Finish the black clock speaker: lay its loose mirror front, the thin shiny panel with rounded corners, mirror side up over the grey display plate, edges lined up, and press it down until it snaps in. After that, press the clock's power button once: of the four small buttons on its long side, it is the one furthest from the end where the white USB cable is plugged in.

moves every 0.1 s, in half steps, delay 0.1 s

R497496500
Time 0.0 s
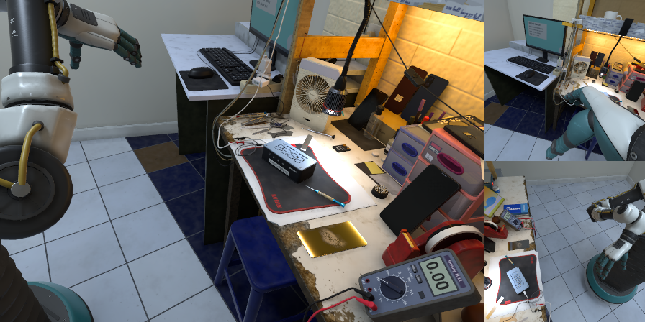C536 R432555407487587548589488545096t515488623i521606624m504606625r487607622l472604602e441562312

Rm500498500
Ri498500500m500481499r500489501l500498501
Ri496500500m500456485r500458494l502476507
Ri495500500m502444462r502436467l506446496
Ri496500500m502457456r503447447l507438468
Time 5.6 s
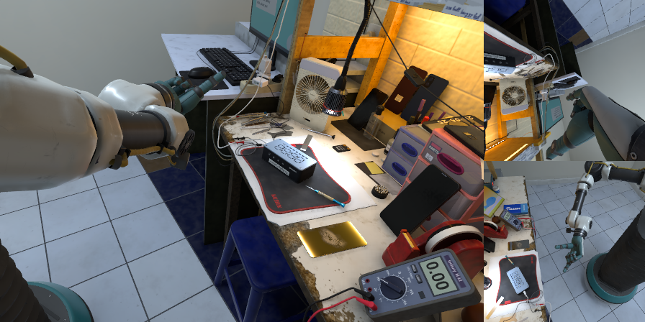C536 R488561396567476570459567563072t515488623i515605624m506543574r490540566l478539560e455519280

R503494500506506508500t500510501i500485501
R508492496513512519500t500512501i500484500
R515492494521518528500t500513501
R519490492525520533500t500506500
R524490489531524541500t500505499
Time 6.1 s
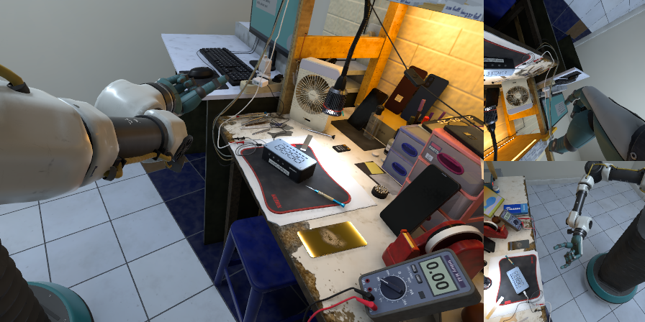C536 R490560395575478563457557570052t515499624i515590624m506543574r490540566l478539560e454522278

R530488488536526547500t500504500i500496500r500500499
R534488487542530553500t500501500i499500500
R541486484549534558500t498501499
R546486481553536559500
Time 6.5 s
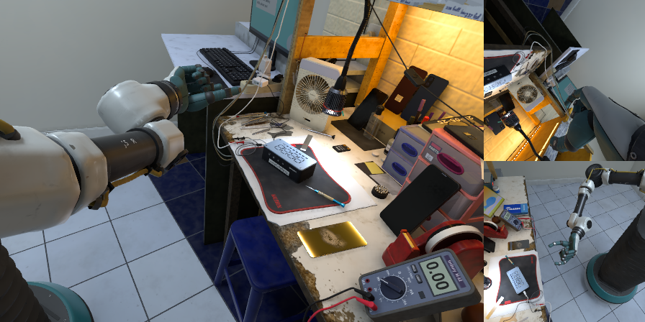C536 R497559392589493544458523588046t515504624i515587624m506543574r490540566l478539560e451530277

R549488478556536558500i500501500
R551490475560540554500t501500500
R556492473562544551500
R559494468564546545500
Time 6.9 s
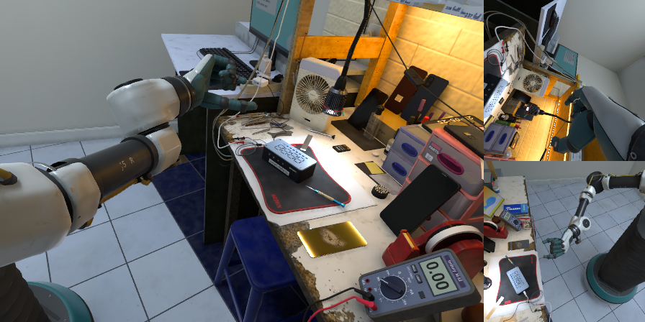C536 R508558386596519522484473595046t514505623i515589624m506543574r490540566l478539560e446541277

R562494465567550539500
R562496462566554533500
R562498462564558532500
R564498462563560528500
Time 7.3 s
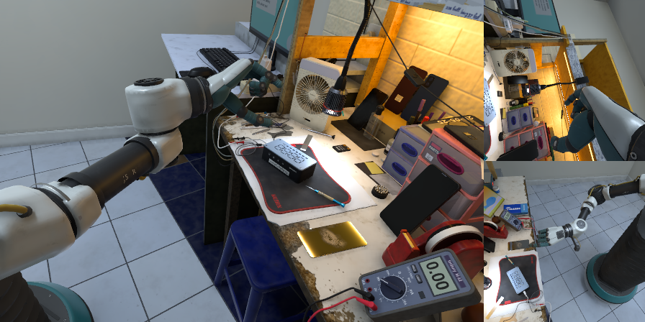C536 R521559379590542504527435571046t515505623i515589624m506543574r490540566l478539560e440556286

R564500462559562525500
R564500462558564524500
R563498464558566524500
R563498464557570525500
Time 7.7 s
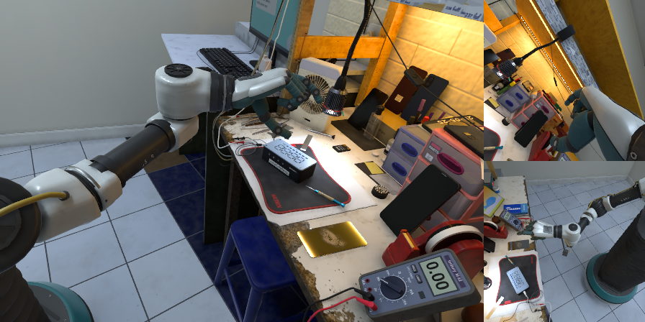C536 R534561370578562490562424520046t515505623i515589624m506543574r490540566l478539560e438565304

R562498462557570525500
R557496461554570526500
R554494459554570526500
R547494458552564525500
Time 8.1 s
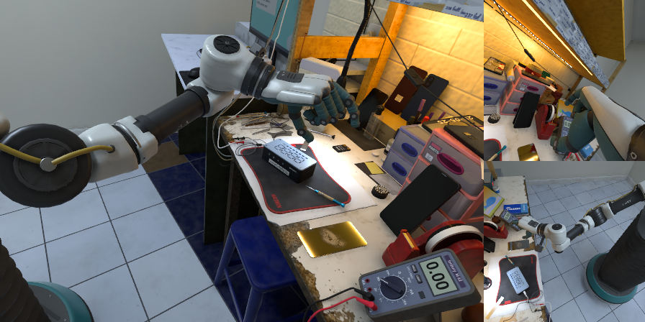C536 R546563363558580486570442460047t515505623i515589624m506543574r490540566l478539560e443560327

R541492459549560522500
R532490461543552520500
R523490465541544516500
R514492470534534512500
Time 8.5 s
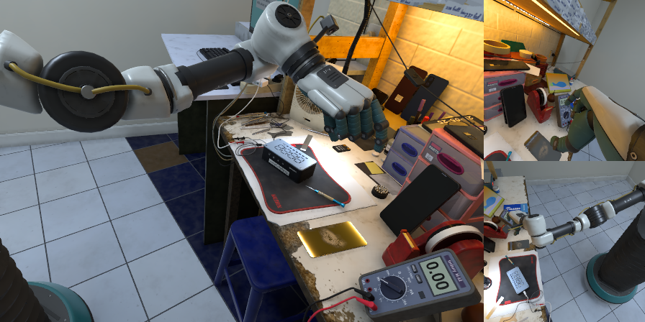C536 R555563357540592496551474418047t515505623i515589624m506543574r490540566l478539560e451542343

R509492474529528508500
R504492480523522506500
R500494484517516504500
hold
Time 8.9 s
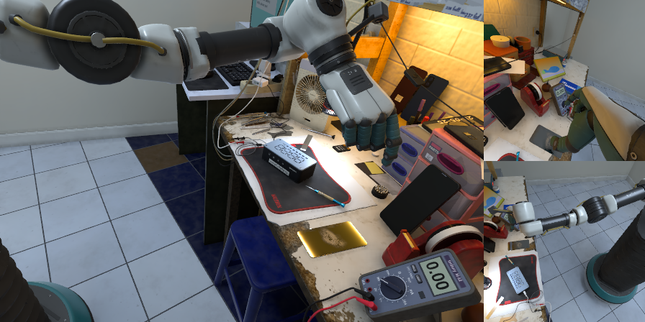C536 R558563352533594509534497406047t515505623i515589624m506543574r490540566l478539560e456528346

hold
R494496498500500500500
hold
hold
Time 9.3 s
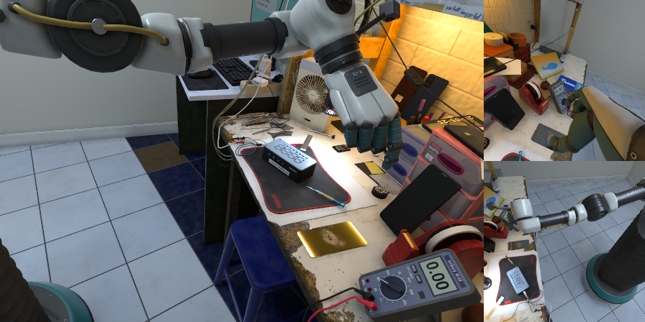C536 R558563351532594511531501405047t515505623i515589624m506543574r490540566l478539560e456525347

hold
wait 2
R492494494
hold
hold
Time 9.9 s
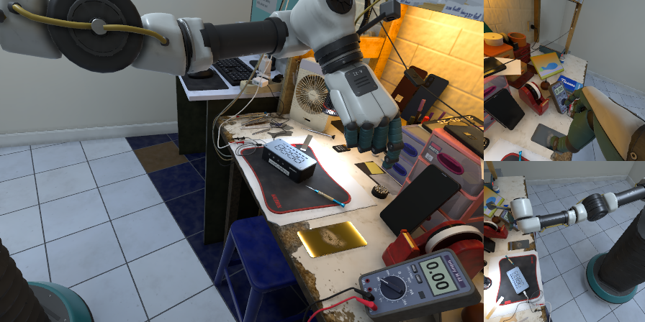C536 R558562351533594511531501405047t515505623i515589624m506543574r490540566l478539560e456525347

hold
hold
R493502499
R494512498e503516500
R494528498e503538500
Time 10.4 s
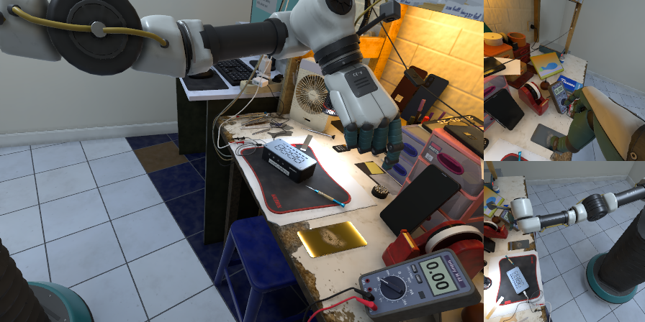C536 R558563351532594511530501405047t515505623i515589624m506543574r490540566l478539560e456526346

R494542498e506554499
R496548499500500500500e504556498
R494546498e504556498
R494540498e505554497
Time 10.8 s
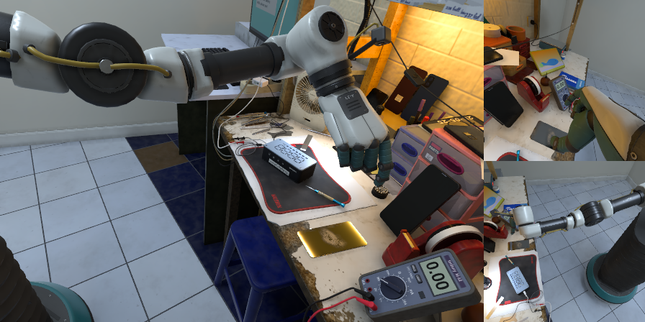C536 R558573351532594511531501405047t515505623i515589624m506543574r490540566l478539560e457536346

R495534496e507552498
R495536496500500500500e507552498
R494538498e507554498
R496534499e507552498
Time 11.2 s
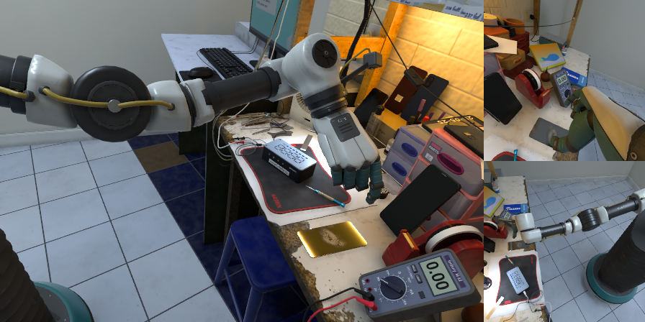C536 R558582351532594511530500405047t515505623i515589624m506543574r490540566l478539560e458548345

R496534499e507552498
R494538498e507554498
R494538498e507554498
R497534497e507552498
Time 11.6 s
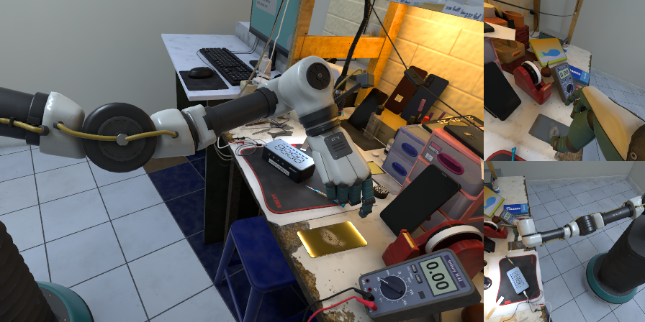C536 R557591351532594511530500405047t515505623i515589624m506543574r490540566l478539560e459560343

R497536497e508554496
R496538499e508556496
R494538498e508556496
R496532499e509554495
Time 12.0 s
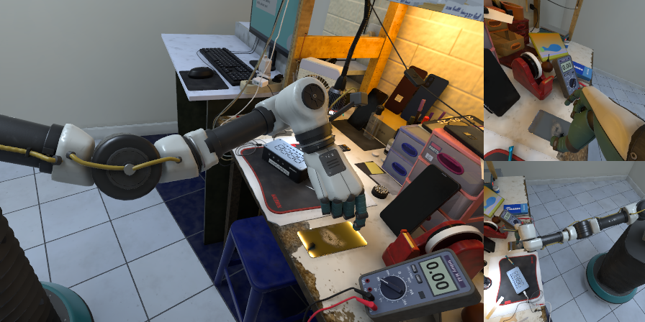C536 R558599351532594511530501405047t515505623i515589624m506543574r490540566l478539560e460572342

R497528497e509554495
R497520497e512548494
Re510528498
R496496499501500498500
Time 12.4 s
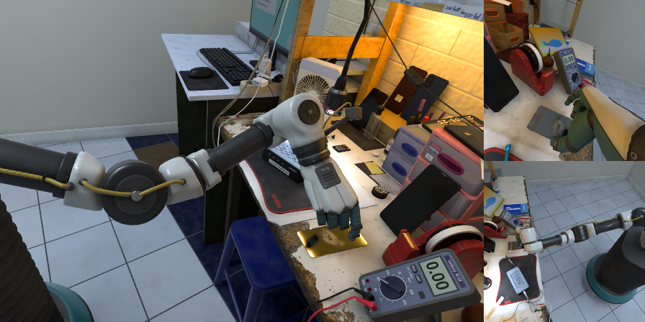C536 R557605351532594511531500405047t515505623i515589624m506543574r490540566l478539560e462583340

hold
hold
hold
R497500500
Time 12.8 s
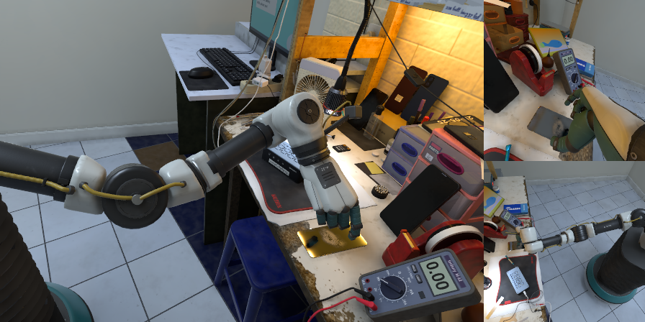C536 R557604351533594511530501405047t515505623i515589624m506543574r490540566l478539560e462585339

R497500500
R496510499
R496526499
R497538497
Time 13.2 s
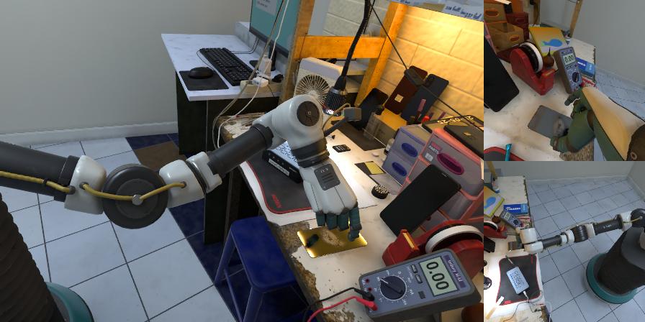C536 R557606351533594511530501405047t515505623i515589624m506543574r490540566l478539560e462585339

R497542497
R496538499
R496530499
R496518499500500500500
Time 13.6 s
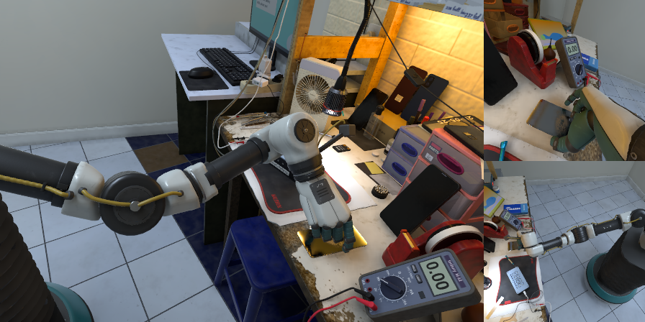C536 R557615351532594511530501405047t515505623i515589624m506543574r490540566l478539560e461588338

R496510499
R496506499
R497506497
Rt497500500
